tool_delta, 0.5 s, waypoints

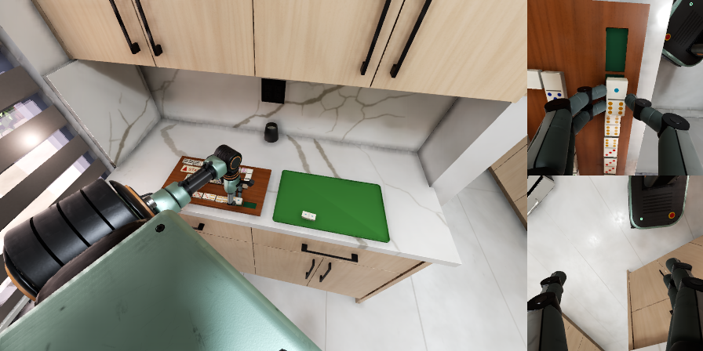R 322 664 -118, 8 100 -6, -73 10 68, 126, tips 0 -75 146, 12 74 147, -12 74 147. L -116 730 494, 0 100 0, -21 0 -98, 23, tips 0 21 145, 12 -18 147, -12 -18 147. Base. Head 40 50. Camera 783, 0 76 65, 100 0 0

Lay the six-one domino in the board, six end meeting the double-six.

R500500500500499500500i500500500m500500500 L500498510500500500486t500492497i500506498m500506498 B500500500 E499500
